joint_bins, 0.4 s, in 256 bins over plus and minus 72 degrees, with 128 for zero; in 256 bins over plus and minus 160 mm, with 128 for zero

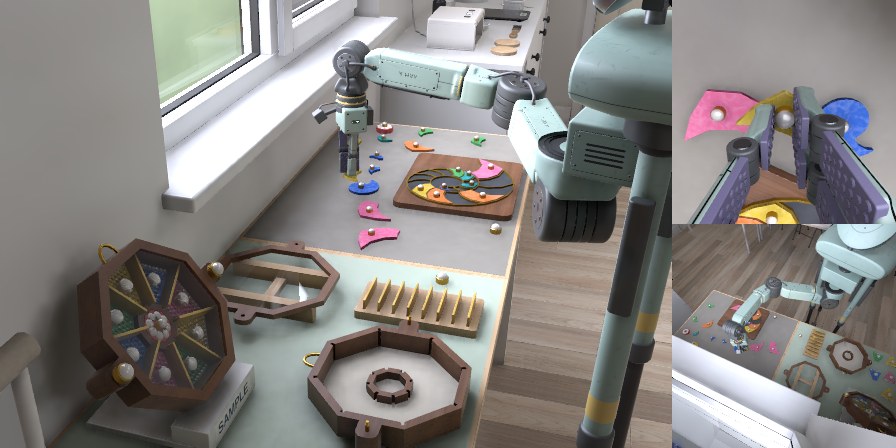R joints 61 99 -86 74 -83 97 -31, 786 -243 91, 0 0 -100, 71 -71 0, 12. Torso joints 571. Base. Camera -42 1127 756, 48 -75 -45, -84 -54 0

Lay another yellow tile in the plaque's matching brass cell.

140 128 128 126 128 129 167 0 127 128 128 128
